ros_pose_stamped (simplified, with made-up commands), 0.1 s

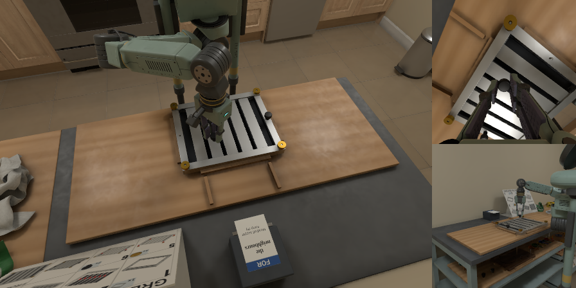R 621 -77 979, 1 1 -100, -82 -57 -1, 23. Base. Camera 1026 -164 1556, -54 12 -84, 24 97 -1
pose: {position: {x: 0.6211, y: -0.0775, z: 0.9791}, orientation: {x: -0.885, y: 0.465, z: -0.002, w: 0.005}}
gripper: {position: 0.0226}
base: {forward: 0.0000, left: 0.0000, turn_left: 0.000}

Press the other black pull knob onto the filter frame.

pose: {position: {x: 0.5934, y: -0.1227, z: 0.9786}, orientation: {x: -0.885, y: 0.465, z: 0.001, w: 0.003}}
gripper: {position: 0.0136}
